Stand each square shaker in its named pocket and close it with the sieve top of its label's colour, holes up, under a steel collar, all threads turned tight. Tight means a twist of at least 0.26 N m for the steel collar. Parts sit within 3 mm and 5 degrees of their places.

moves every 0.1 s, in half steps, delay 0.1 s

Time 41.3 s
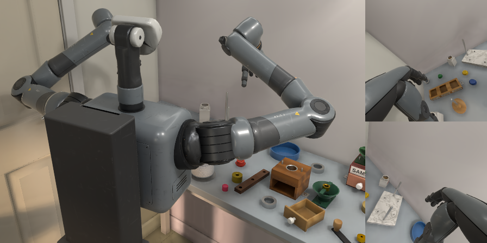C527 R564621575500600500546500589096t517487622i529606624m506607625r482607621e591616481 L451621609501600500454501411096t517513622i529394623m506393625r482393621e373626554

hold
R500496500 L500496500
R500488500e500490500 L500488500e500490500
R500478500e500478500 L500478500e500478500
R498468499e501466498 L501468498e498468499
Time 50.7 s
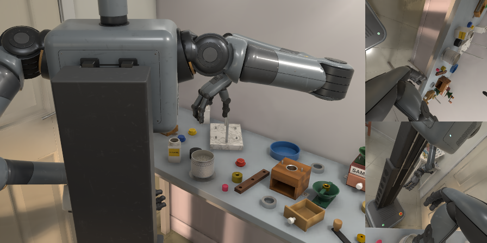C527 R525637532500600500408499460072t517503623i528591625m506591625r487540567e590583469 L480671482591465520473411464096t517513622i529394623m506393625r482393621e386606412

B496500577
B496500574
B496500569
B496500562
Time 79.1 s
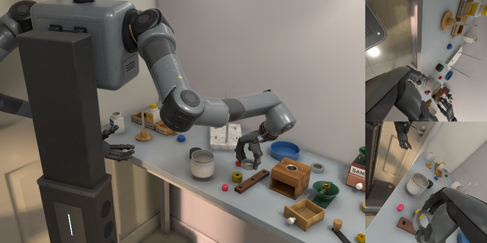C527 R557678527501600500439501579043t516515623i526574624m506574624r487541560e502603467 L450671553593465487462411476096t517513622i529394623m506393625r482393621e337606520

R427488599501448503500
R427488599500446500500
R429488600502446501500m500493499r500501499
R429488600501444503500
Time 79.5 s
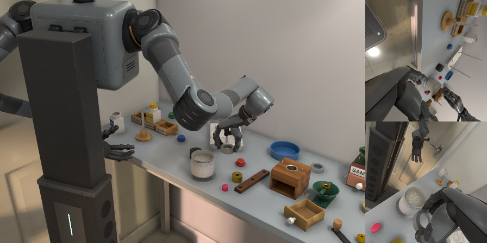C527 R541676549500600500413501550043t516515623i526574624m506574624r487542557e512605473 L450671552593465487462411476096t517513622i529394623m506393625r482393621e337606520

R430488598501442503500
R429486600500442500500
R430486598500444500500
R429486600502442501500
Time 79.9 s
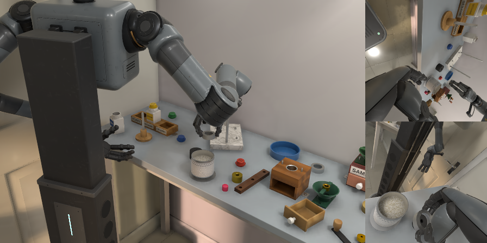C527 R526673570500600499400500509043t517515623i526574624m506575625r486543556e528610489 L450671552593465487462411476096t517513622i529394623m506393625r482393621e337606520

R430488598502444501500
R428488601502444501500e533526640
R427486603501444503500e529508650
R428486601501446503500e522492655
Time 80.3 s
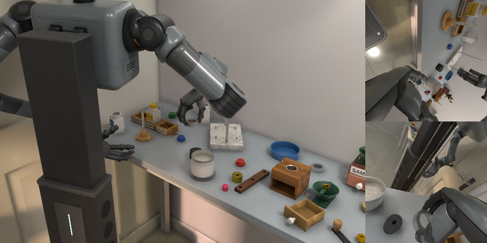C527 R511670592501600500406500466043t517515623i526574624m506575625r486543556e537616516 L450671552593465487462411476096t517513622i529394623m506393625r482393621e337606520

R429486600502450501500e510482655
R427486599502452501500e494474655
R426486600502454501500e478464654
R429486600502456501500e462456650
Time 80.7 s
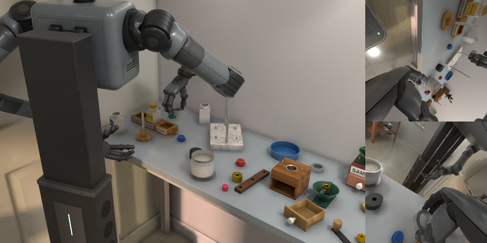C527 R495668613500600499426500433043t517515623i526574624m506575625r486543556e540613550 L450671553593465487462411476096t517513622i529394623m506393625r482393621e337606520

R428486601502460501500e443456638
R429486600502464501500e428452629
R434496591502470501500e417460609
R443506580502478501500
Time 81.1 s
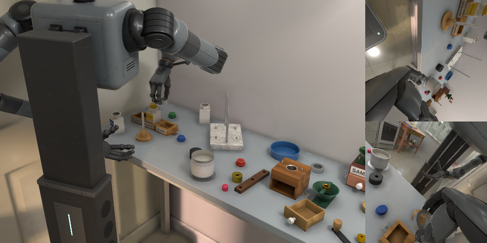C527 R480665635500600499450499414043t517515623i526574624m506575625r486543556e528604581 L450671553593465487462411476096t517513622i529394623m506393625r482393621e337605520

R462520552503486499500
R482528526503492499500
R498520508502496501500
R502506501
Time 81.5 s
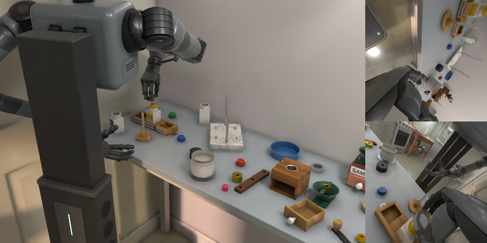C527 R471668647500600499461499408043t517515623i526574624m506575625r486543556e512601594 L450671553593464487462411476096t517513622i529394623m506393625r482393621e337606520

hold
hold
R497512501
R497522501
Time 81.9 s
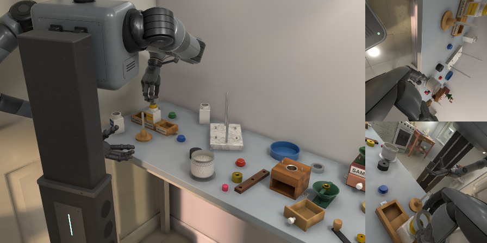C527 R471669647500600500462500408043t517515623i526574624m506575625r486543556e511601594 L450671552593465487462411476096t517513622i529394623m506393625r482393621e337606520

R497528501
R500526500
R500520500
R500514500
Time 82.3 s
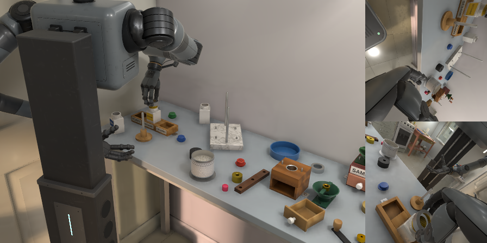C527 R471675648500600500462500408043t517515623i526574624m506575625r486543556e509603594 L450671553593465487462411476096t517513622i529394623m506393625r482393621e337606520

R500514500
R500514500
R500512500
R500510500t501517497i500492499m500492497
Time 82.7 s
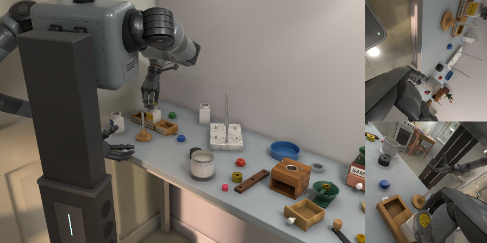C527 R471678648500600500462500408043t517515623i526574624m506575625r486543556e507604594 L450671553593465487462411476096t517513622i529394623m506393625r482393621e337606520

R500506500
hold
hold
R498504499500500500500
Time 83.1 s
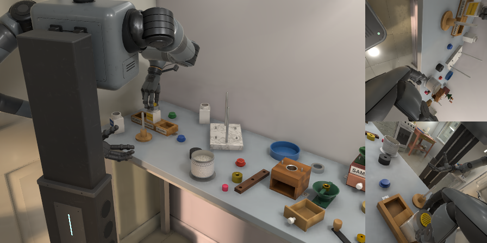C527 R471679648500600500462500408043t517515623i526575625m506575624r486543556e506604594 L450671552593465487462411476096t517513622i529394623m506393625r482393621e337606520

hold
hold
R497504501500528500500
R497504501500558500500t501518498i500491499
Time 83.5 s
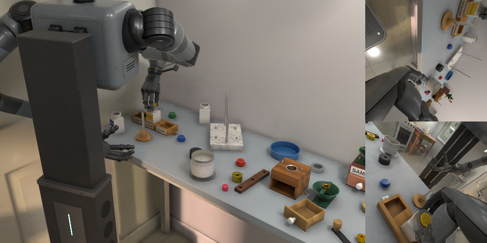C527 R471679648500600500460500408043t516515623i526574625m506574624r486543556e506604594 L450671552593465487462411476096t517513622i529394623m506393625r482393621e337606520

R499504502500582500500e558520458
R499504502499600502500
R499504502499610502500
R501504503499610502500
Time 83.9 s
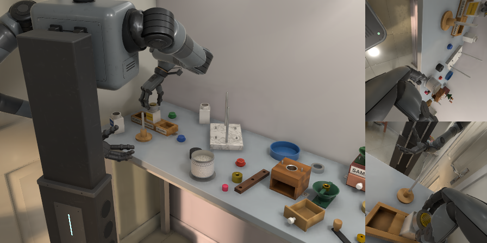C527 R470679648501600500413501451043t516516624i526575625m506575624r486543556e518608586 L450671552593465487462411476096t517513622i529394623m506393625r482393621e337606520

R500504504500610500500
R500506504500610500500
R501506503499610502500
R501504503501612503500
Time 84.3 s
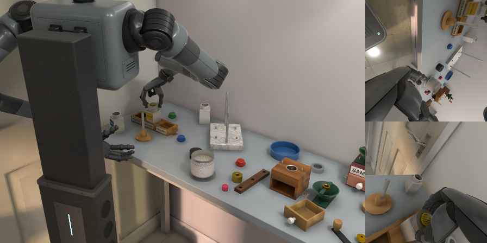C527 R470679648501600500404501529043t516515624i526574625m506574624r486543556e529615567 L450671552593465487462411476096t517513622i529394623m506393625r482393621e337606520

R501504503502610501500
R501504503502610501500
R501504503503610499500
R501504503501612498500
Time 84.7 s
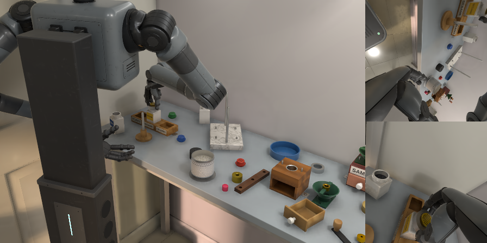C527 R471679649500600499454500589043t516515624i526574625m506574624r486543556e526626550 L450671552593465487462411476096t517513622i529394623m506393625r482393621e337606520

R501504503501612498500
R502504501501612498500
R503504499500612500500e412522520
R503504499498608499500e459498553
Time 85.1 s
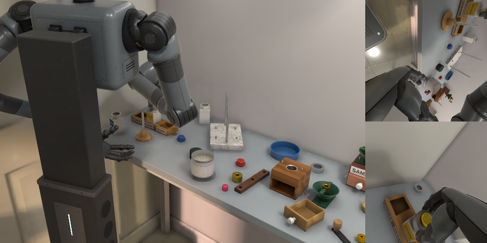C527 R471679649499600499533501594043t515515624i526574625m506574624r486543556e502639542 L450671552593465487462411476096t517513622i529394623m506393625r482393621e337606520

R502502501499586497500e487488562
R503502499501560498500e494488550
R503502499501532498500
hold
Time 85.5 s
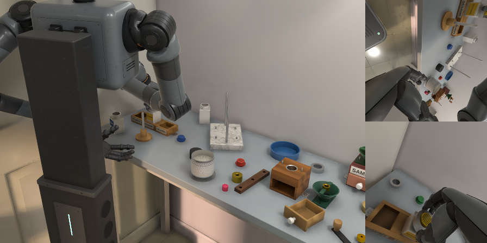C527 R471679649499600500578500563043t515515624i526574625m506574624r486543556e497638553 L450671553593465487462411476096t517513622i529394623m506393625r482393621e337606520

Rt504519497
hold
Rt503514498i500494499m500494499
Rt500505500i500498500m500498500
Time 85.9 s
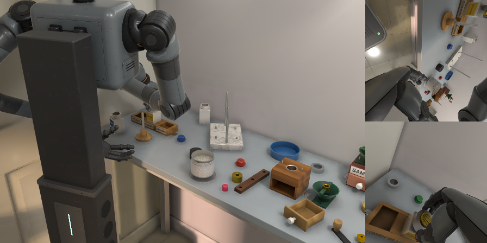C527 R471679648500600500579500561043t516515624i526574625m506574624r486543556e496638554 L450671552593465487462411476096t517513622i529394623m506393625r482393621e337606520

R501500498500496500500t499500500i500501500m500501500
R501500498500494500500t499499500i500501500m500501500
R501500498500490500500t499498500i500502500m500502500
R504498498500470500500t499498500i500502500m500503500e537496489
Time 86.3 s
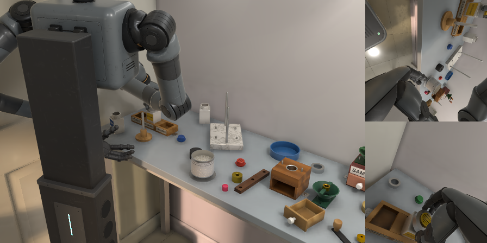C527 R471679648500600500577500564046t515513624i526576625m506576624r486543556e497638553 L450671553593465487462411476096t517513622i529394623m506393625r482393621e337606520

R503498499500448500500t500495500i501506500m500505500r500499502
R502496501500424500500t501497500i501506500r500499505
R500496500500406500500t501500500m500503500r500499505e594468479
R500496500501400503500t501502500r500499506
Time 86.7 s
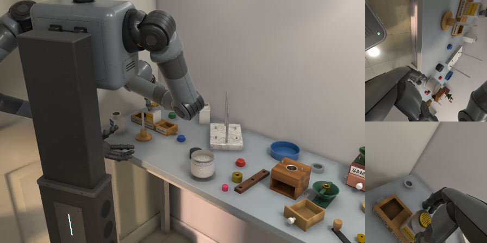C527 R471679648501600500542500591055t516509624i527581625m506581624r487541560e508636550 L450671552593465487462411476096t517513622i529394623m506393625r482393621e337606520

R499496502501400503500m500501500r500499505
R498498503501398503500t501501500r500499504e593430523
R498498503501398503500r500500503
R500496504499402502500
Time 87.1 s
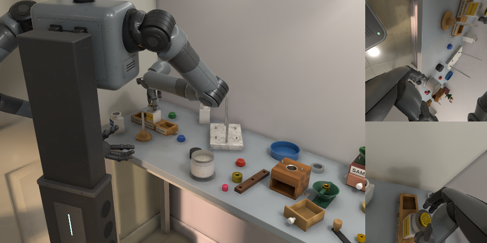C527 R471679648501600500478500597055t516511624i527582625m506582624r487540565e528624550 L450671552593465487462411476096t517513622i529394623m506393625r482393621e337606520

R500496504499406502500r500500501
R501498503499410502500
R501498503499412502500e504436572
R499498502499410502500
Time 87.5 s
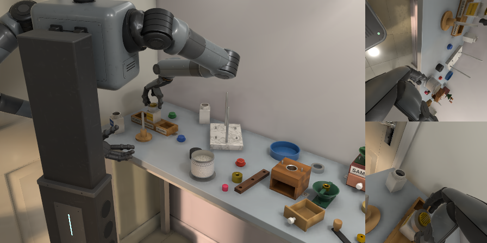C527 R472679649501600500415501553055t517511624i527582625m506582624r487540567e539605565 L450671553593465487462411476096t517513622i529394623m506393625r482393621e337606520

R496498500499402502500
R496498500499398502500
R495498501499396502500
R496500500499396502500
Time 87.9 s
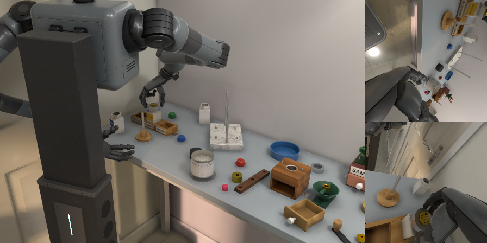C527 R471679649501600501401501484055t517511624i527582625m506582624r487540567e532601579 L450671552593465487462411476096t517513622i529394623m506393625r482393621e337606520

R494500499499398502500
R495500497498398499500e410484565
R498500496498396499500
R499500497498408499500
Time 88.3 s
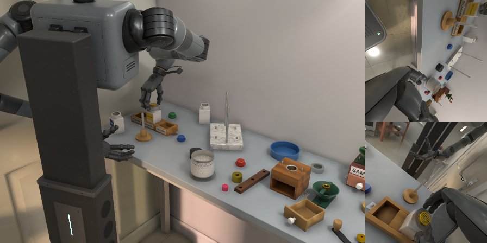C527 R471679648499600501439500421055t517511624i527582625m506582624r487540567e516599593 L450671553593465487462411476096t517513622i529394623m506393625r482393621e337606520

R498500499498432499500
R500500500501458498500
R501500498501482498500
hold
